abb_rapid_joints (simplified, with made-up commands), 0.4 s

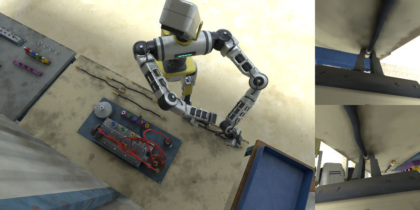R joints 79 -14 -119 58 111 -100 21, 333 -1 16, -43 -50 -76, 76 -65 0, 14. L joints 85 27 -123 77 50 -70 -59, 579 280 16, 44 50 -75, -76 65 0, 14. Torso joints 465. Base. Camera 695 -262 1176, -38 8 -92, 18 98 1
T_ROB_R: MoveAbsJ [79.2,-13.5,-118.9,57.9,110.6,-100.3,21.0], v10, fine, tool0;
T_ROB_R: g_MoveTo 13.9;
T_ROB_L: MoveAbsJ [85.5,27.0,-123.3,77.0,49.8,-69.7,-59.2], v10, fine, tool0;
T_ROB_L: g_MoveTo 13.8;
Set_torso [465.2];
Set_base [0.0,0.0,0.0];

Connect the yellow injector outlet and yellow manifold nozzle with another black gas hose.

T_ROB_R: MoveAbsJ [83.9,-10.1,-118.2,66.3,112.1,-97.2,24.2], v100, fine, tool0;
T_ROB_R: g_MoveTo 0.2;
T_ROB_L: MoveAbsJ [87.9,28.9,-121.6,79.6,54.0,-70.3,-62.5], v30, fine, tool0;
T_ROB_L: g_MoveTo 0.0;
Set_torso [466.5];
